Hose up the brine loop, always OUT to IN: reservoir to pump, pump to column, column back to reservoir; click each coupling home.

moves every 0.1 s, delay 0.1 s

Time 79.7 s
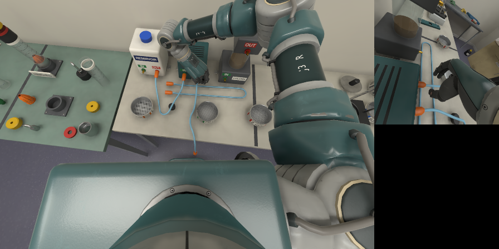C572 R510634350504600508586501448039t515520625i523574625m506574625r490540566l478540559e547549324

R494501473502533500500
R494503473502533500500
R494504472502534500500
R494504472502534499500
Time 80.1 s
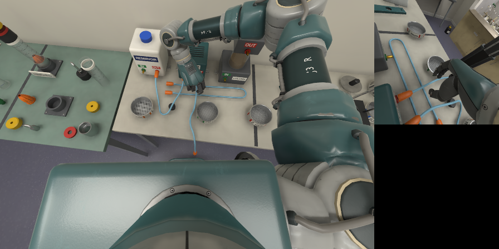C572 R509634340508599509556503417039t515520624i523574625m506574625r490540566l479539560e553550324

R494503472501534499500
R495502471500534499500
R496501471500534499500
R497500471500534500500e528500491
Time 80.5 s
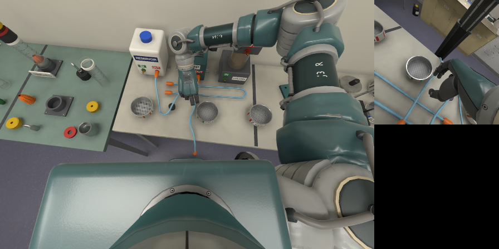C572 R507635326514599505502505400039t515520624i523574625m506574625r490540566l479539560e562553322

R497500469499534500500
R498499469498534501500
R498498468498533502500
R499497468498533502500
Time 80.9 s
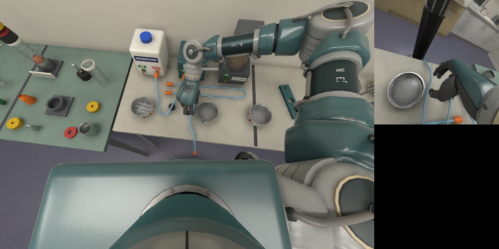C572 R506636313514599496453503412039t515520624i523574625m506574625r490540566l479539560e575554317

R500498467498534502500
R500498467499534503500
R500497469499530503500
R500496473499526503500
